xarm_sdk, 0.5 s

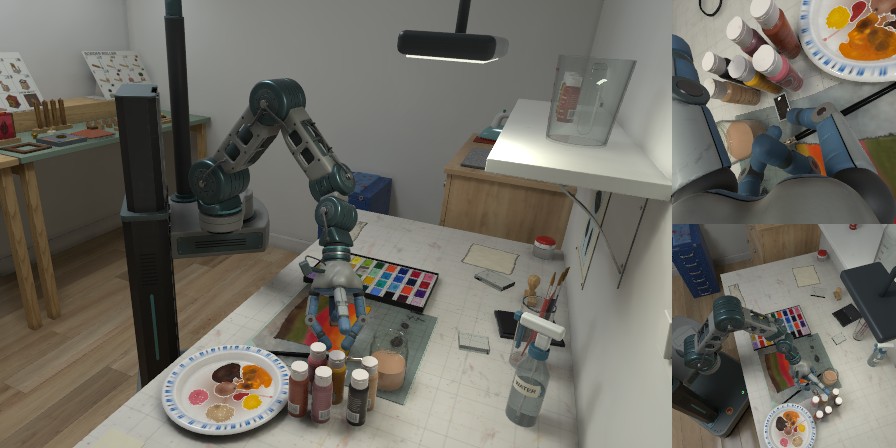R 201 -592 61, -14 -60 -78, 17 77 -62, 84, tips 0 -126 136, 18 0 158, 0 -23 98, -18 0 158. Base. Camera -73 -1317 629, 31 87 -38, 95 -31 6
arm.set_servo_cartesian([201.3, -591.9, 61.3, -141.6, -0.4, 167.3])
arm.set_gripper_position(445)
arm.move_thumb(0.0, -126.4, 135.6)
arm.move_index(17.6, 0.0, 157.6)
arm.move_middle(0.0, -23.5, 98.3)
arm.move_ring(-17.5, 0.0, 157.9)
base.move(0.0, 0.0, 0.0)

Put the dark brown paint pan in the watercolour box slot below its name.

arm.set_servo_cartesian([194.1, -618.3, 40.8, -141.3, -0.1, 167.5])
arm.move_thumb(0.0, -125.8, 135.0)
arm.move_index(17.7, 0.0, 157.6)
arm.move_middle(0.0, -23.4, 98.3)
arm.move_ring(-17.9, 0.0, 158.0)
base.move(0.2, 0.0, 0.0)
